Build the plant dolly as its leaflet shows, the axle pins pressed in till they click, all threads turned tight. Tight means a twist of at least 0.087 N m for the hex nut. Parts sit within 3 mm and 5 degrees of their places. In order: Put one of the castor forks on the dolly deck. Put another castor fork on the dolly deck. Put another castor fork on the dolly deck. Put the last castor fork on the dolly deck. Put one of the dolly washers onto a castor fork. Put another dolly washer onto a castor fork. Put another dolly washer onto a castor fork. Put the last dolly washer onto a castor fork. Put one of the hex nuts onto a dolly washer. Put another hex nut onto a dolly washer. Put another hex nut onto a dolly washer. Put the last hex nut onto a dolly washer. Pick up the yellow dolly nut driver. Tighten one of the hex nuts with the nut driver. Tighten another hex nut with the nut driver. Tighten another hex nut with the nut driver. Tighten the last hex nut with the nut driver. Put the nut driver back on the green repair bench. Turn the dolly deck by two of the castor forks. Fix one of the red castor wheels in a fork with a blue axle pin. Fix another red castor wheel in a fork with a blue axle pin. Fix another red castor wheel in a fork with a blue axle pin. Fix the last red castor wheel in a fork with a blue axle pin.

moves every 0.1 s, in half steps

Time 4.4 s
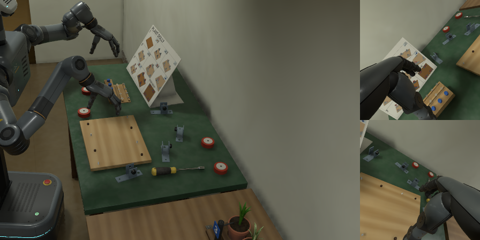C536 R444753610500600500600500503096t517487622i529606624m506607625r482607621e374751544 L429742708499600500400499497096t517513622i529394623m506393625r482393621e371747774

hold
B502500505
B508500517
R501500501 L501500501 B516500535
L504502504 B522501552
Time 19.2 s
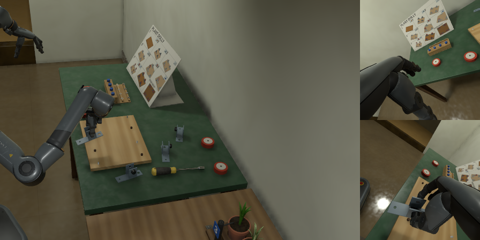C536 R433774596490599492471505596021t517520623i526569624m506545563r486543556e397760519 L344742691500600499424499435096t517513622i529394623m506393625r482393621e259747707

R460498590494430508500e556452591
R463498587494432506500e550446599
R463500587493432504500e540446606
R463504585491432503500e529448612
R464516578491432503500e516454610
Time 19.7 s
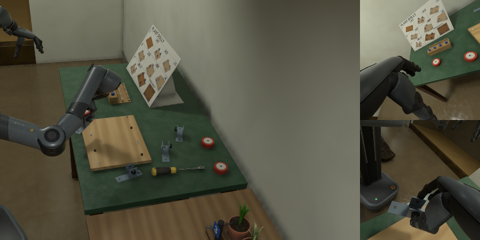C536 R422775622494597478415507552021t517520623i526569624m506545563r486543556e409747547 L344742691499600499424499435096t517513622i529394623m506393625r482393621e259747707

R468530568491432503500e505458608
R476542552492438500500e498462595
R481546538493444499500e492468578
R487540524494458500500e491476557
R491528514497472500500e493482535
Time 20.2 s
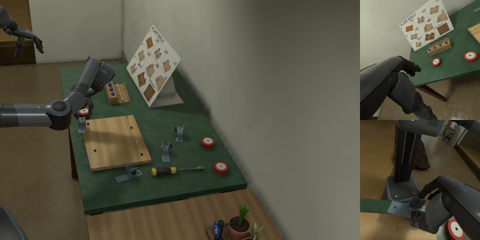C536 R416785635507595470400507499021t517520623i526569624m506545563r486543556e409738571 L344742691499600499424499435096t517513622i529394623m506393625r482393621e259748707

R497516506499486499500e496490516
hold
hold
hold
R514504509500496500500e496490521
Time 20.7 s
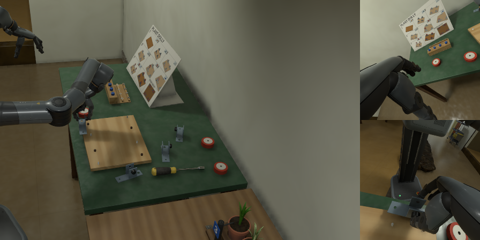C536 R416787635509595470401508493021t517520623i526569624m506545563r486543556e408736573 L344742691500600499424499435096t517513622i529394623m506393625r482393621e259747707

R531508517500492503500e487484538
R532512519500492503500e486486548
R525514514500492500500e487490541
R514508509e491492525
hold
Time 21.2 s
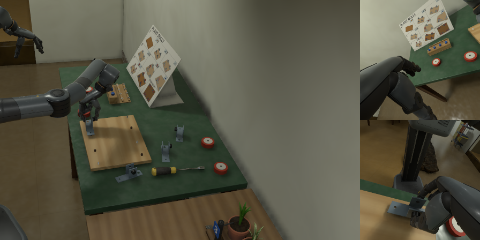C536 R423790639510595470401506487021t517520623i526569624m506545563r486543556e405733582 L344742691499600499424499435096t517513622i529394623m506393625r482393621e259748707

hold
hold
R501500499
R503502497
R501504496
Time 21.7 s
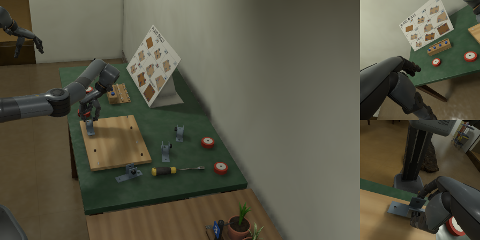C536 R423791639510595471401507487021t517520623i526569624m506545563r486543556e405733582 L344742691500600499424499435096t517513622i529394623m506393625r482393621e259748707

R500504497
R499504499
R500506500
R501508499
R501506499501500501500
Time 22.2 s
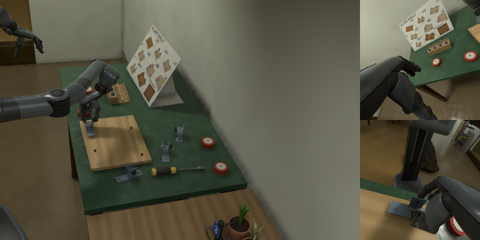C536 R423792639510595470401507487021t517520623i526569624m506545563r486543556e405734582 L344742691500600499424499435096t517513622i529394623m506393625r482393621e259747707

hold
R500500500
R500502500
R500504500
hold
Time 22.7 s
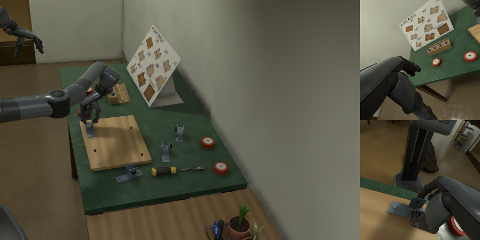C536 R423793639510595471401506487021t516520623i526569624m506545563r486543556e405734582 L344742691500600499424499435096t517513622i529394623m506393625r482393621e259748707

hold
hold
Rt505525494i498478493
Rt500501500i500499500
Rt500499500i500501500
Rt500499500i500501500
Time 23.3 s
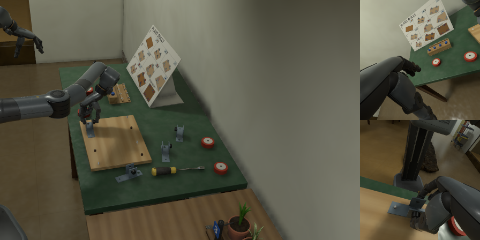C536 R423793639510595471401506487025t516517624i526572625m506545563r486543556e405734582 L344742691500600499424499435096t517513622i529394623m506393625r482393621e259748707

Rt501499500i500501500
Rt501498500i500501500
Rt501492499i501508500m500499504r500499504
Rt501490500i502515500m500498507r500498506
Rt500494500i501512500m500498507r500498507
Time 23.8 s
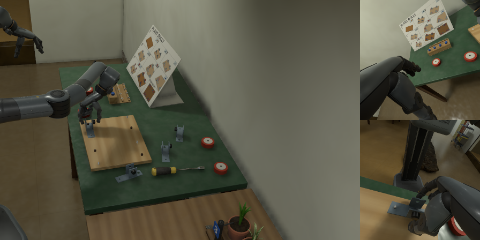C536 R423793639510595471401506487035t517510623i527580625m506544567r487541560e405734582 L344742691500600499424499435096t517513622i529394623m506393625r482393621e259748707

Ri500504500m500500506r500499505
Rt500501500i500498500m500501505r500500504
hold
R500494500m500500502
R499480499i500499500r500500501e503476500
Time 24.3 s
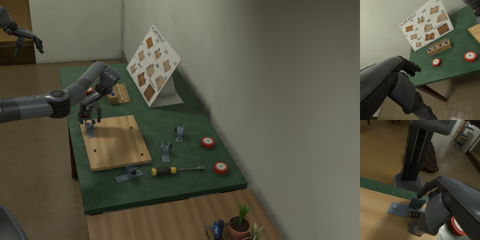C536 R423792639510595471401506487038t517509623i527584625m506544575r487540566e405734582 L344742691500600499424499435096t517513622i529394623m506393625r482393621e259748707

R499464499e501460499
R500452500e499458499
R500452500e499464501
R499464499
R500476500
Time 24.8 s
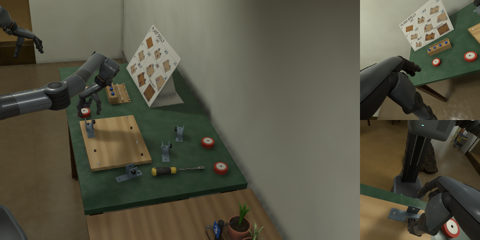C536 R423782639510595471401506487038t517509623i527583625m506544575r487540567e405725582 L344742691500600499424499435096t517513622i529394623m506393625r482393621e259747707

hold
hold
hold
B501500497
B506500489
B512500475
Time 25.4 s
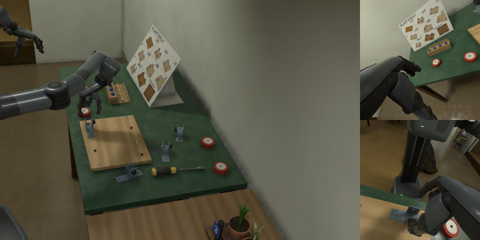C536 R424781638510595471401506488038t517509623i527583625m506544575r487540567e406725581 L346742691500600499423499436096t517513622i529394623m506393625r482393621e261747707

R504502499 L506502500 B519499461
B525499449
B530498441
R501502499 L504500499 B533498434
R500500497 B536497428
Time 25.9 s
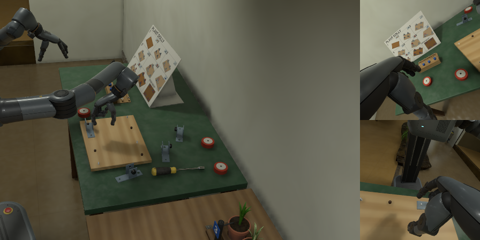C536 R444781618504595470400506507038t517509623i527583625m506544575r487540567e415725566 L378742686499600499412499452096t517513622i529394623m506393625r482393621e297747718

B538497424
B539497423
B539497425
B538497428
B535497432
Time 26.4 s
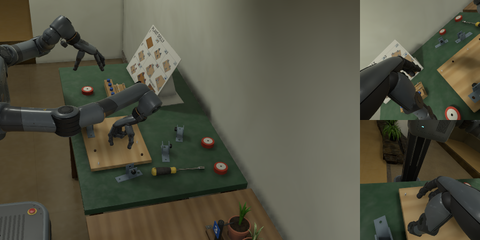C536 R466781583495595470406506535038t517509623i527583625m506544575r487540567e423725541 L422742667499600499402499478096t517513622i529394623m506393625r482393621e353747720

B531498440
B526498450
R499498501 B521499461
L494498503 B515499472
B508499484
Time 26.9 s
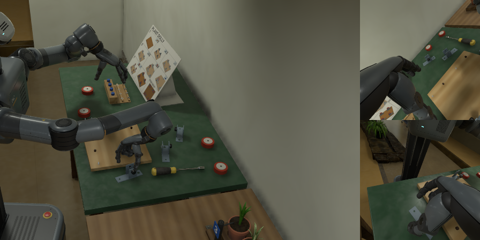C536 R475781559490595472414506550038t517509623i527583625m506544575r487540567e425725525 L445742649499600500400499495096t517513622i529394623m506393625r482393621e388747714

R497498506 L496498504
R496496504
hold
hold
hold
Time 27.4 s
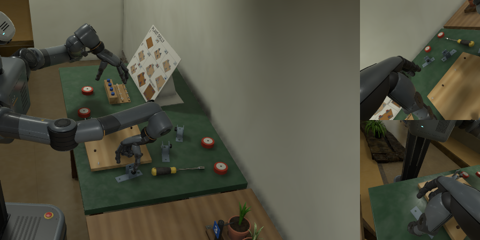C536 R475781558490595471415506552038t517509623i527583625m506544575r487540567e425725524 L446742648499600500400499497096t517513622i529394623m506393625r482393621e389747713

hold
hold
hold
hold
hold
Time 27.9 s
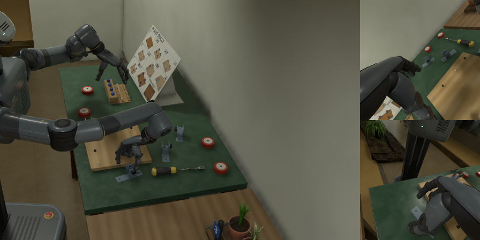C536 R475781557489595472415506552038t517509623i527583625m506544575r487540567e425725524 L446742648499600500400499497096t517513622i529394623m506393625r482393621e389747713

R504500510506512497500 B500500500
R508498523511528494500
R514498534518544490500
R517500543524556487500
R515508541524560485500e476500439
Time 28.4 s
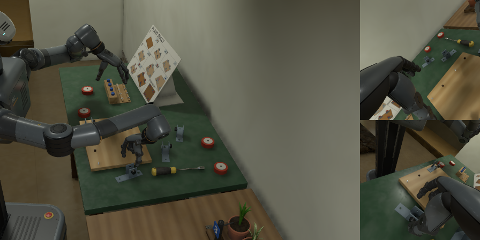C536 R478781566490599489439503579038t517509623i527583625m506544575r487540567e423725518 L446742648499600500400499497096t517513622i529394623m506393625r482393621e389747713

R511518534523558483500e467500429
R506522520518546485500
R503520509511532489500
R501512501506516494500
R500506500
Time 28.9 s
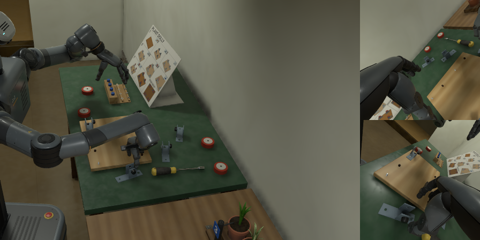C536 R479786570498600502466498594038t517509623i527583625m506544575r487540567e417726505 L446742648499600500400499497096t517513622i529394623m506393625r482393621e389747713

hold
hold
R499514499
R496530499
R496546499
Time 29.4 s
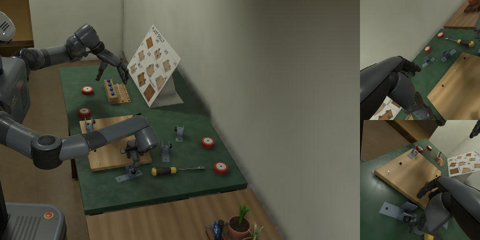C536 R479790570499600502466498594038t517509623i527583625m506544575r487540567e416728505 L446742648499600500400499497096t517513622i529394623m506393625r482393621e389747713

R497552500
R500544500e503514500
R500530500e503506500
R500514500
hold
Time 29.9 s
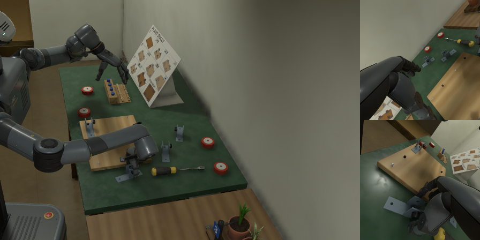C536 R479799570498600502466498594038t517509623i527583625m506544575r487540567e417732506 L446742648499600500400499497096t517513622i529394623m506393625r482393621e389747713

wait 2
Rt500502500i500497500
Rt500504500i500495500
Rt500504500i500495500
Rt500503500i500495500
Rt500503500i500495500
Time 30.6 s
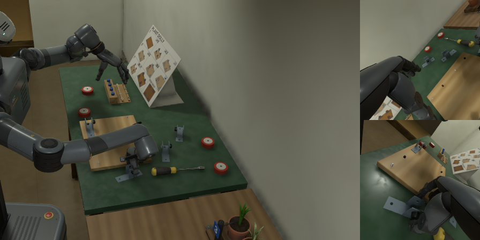C536 R479799570499600502466498594032t517513623i526578625m506544575r487540567e417731506 L446742648499600500400499497096t517513622i529394623m506393625r482393621e389747713

Rt500503500i500495500
Rt500504500i500495500
Rt500504500i500495500
Rt500504500i500495500
Rt500507499i499492498
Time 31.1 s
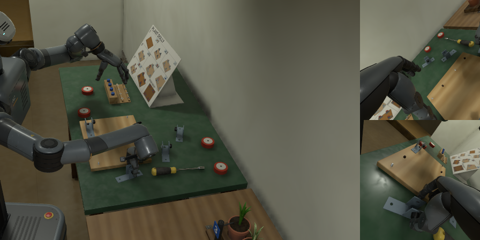C536 R479799570499600502466498594024t517517624i526571625m506544575r487540567e417731506 L446742648499600500400499497096t517513622i529394623m506393625r482393621e389747713

Rt502525495i498476492m500500497r500500498
Rt504540487i497463483r500500497
R500498500t506545483i497460480m500500497r500500497
R500486500t507540486i497464483m500500497r500500497
R500470500t508532490i497471488m500500497r500500497
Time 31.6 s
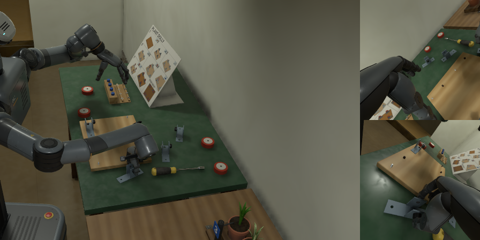C536 R479797570499600502466498594020t512520623i525568624m506544570r487540563e417731506 L446742648499600500400499497096t517513622i529394623m506393625r482393621e389747713

R497456500t509524494i498477492m500500497r500500497
R497448500t509521496i498480494m500500497r500500497
R499454501t508527493i498475491m500500497
R500468500t507532491i498471489m500500497r500501497
R500484500t506536488i497467486m500500497
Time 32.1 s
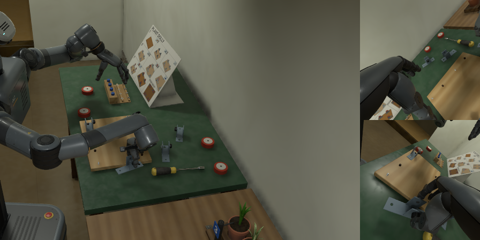C536 R479786570499600502466498594021t516519623i526569625m506544565r487541558e416727504 L446742648499600500400499497096t517513622i529394623m506393625r482393621e389747713

Rt507540486i497463483m500501498
Rt508544483i497460480m500501498r500501499
Rt509545481i497459478
R500496500500504500500r500501499 L500502503
R499480501500514500500e492482489 L500512517500506500500e472498517
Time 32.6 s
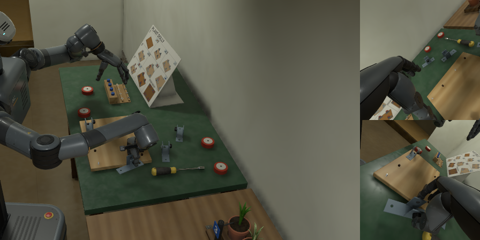C536 R479786570499600502468498595020t513520623i525568624m506545563r486543556e416727504 L447742648499600500400499498096t517513622i529394623m506393625r482393621e389748713

R499460504500528500500e482468479 L501524535500512500500e442496532
R501432510499546499500 L502540559500518500500
R503416517499560499500t512544482 L505552576500524500500
R510426535500570500500 L508560588501528499500
R517448557501574501500e486448500 L508564593501530499500
